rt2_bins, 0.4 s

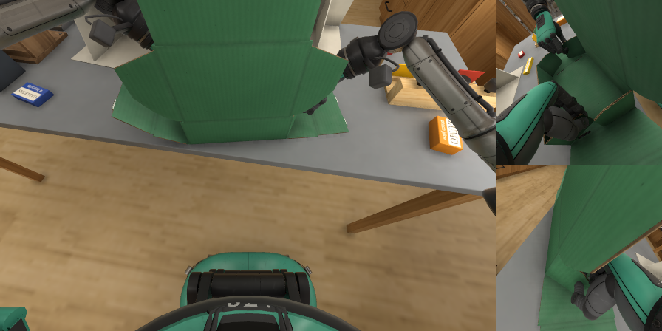R 525 -116 36, -9 14 -99, 31 95 10, 0, tips 17 37 106, 19 51 108, 7 45 63, -10 43 56, -22 42 51. L 548 133 57, -13 3 -99, -3 100 3, 0, tips 17 -38 124, 21 -51 126, 4 -48 123, -11 -45 119, -27 -51 108. Base. Head 0 47. Camera 189 1 391, 46 0 -89, 0 -100 0

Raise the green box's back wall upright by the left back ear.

0 129 125 128 129 128 125 255 128 128 128 128 128 128 128 128 128 128 128 128 128 128 128 141 121 128 127 129 116 255 128 128 128 127 129 128 128 127 129 128 128 128 128 128 128 128 128 128 128 128
